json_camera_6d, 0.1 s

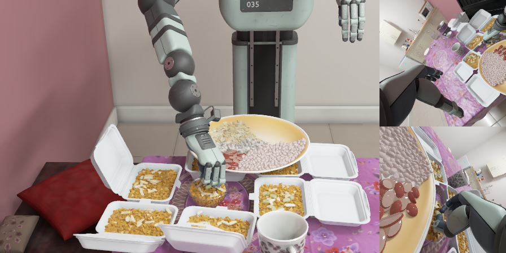R 45 129 1247, -4 94 33, 53 30 -79, 0, tips 15 29 91, 16 45 91, 5 37 57, -8 35 51. L 330 -207 1249, 5 89 46, 10 -46 88, 81, tips 13 10 103, 18 -89 104, 3 -89 105, -11 -90 102. Camera 1482, -5 -89 -46
{"right": {"position": [0.045, 0.129, 1.247], "rotation": [0.846, -0.146, 0.512, 0.531, 0.303, -0.791], "gripper": 0.000, "thumb": [0.015, 0.029, 0.091], "index": [0.016, 0.045, 0.091], "middle": [0.005, 0.037, 0.057], "ring": [-0.008, 0.035, 0.051]}, "left": {"position": [0.330, -0.207, 1.249], "rotation": [-0.994, -0.002, 0.110, 0.099, -0.464, 0.880], "gripper": 0.081, "thumb": [0.013, 0.010, 0.103], "index": [0.018, -0.089, 0.104], "middle": [0.003, -0.089, 0.105], "ring": [-0.011, -0.090, 0.102]}}

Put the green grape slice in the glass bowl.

{"right": {"position": [0.045, 0.133, 1.250], "rotation": [0.846, -0.149, 0.511, 0.531, 0.304, -0.791], "gripper": 0.000, "thumb": [0.015, 0.031, 0.090], "index": [0.016, 0.043, 0.090], "middle": [0.005, 0.037, 0.057], "ring": [-0.008, 0.035, 0.051]}, "left": {"position": [0.330, -0.207, 1.249], "rotation": [-0.994, -0.002, 0.110, 0.099, -0.463, 0.881], "gripper": 0.081, "thumb": [0.013, 0.010, 0.103], "index": [0.018, -0.089, 0.104], "middle": [0.003, -0.089, 0.105], "ring": [-0.011, -0.090, 0.102]}}
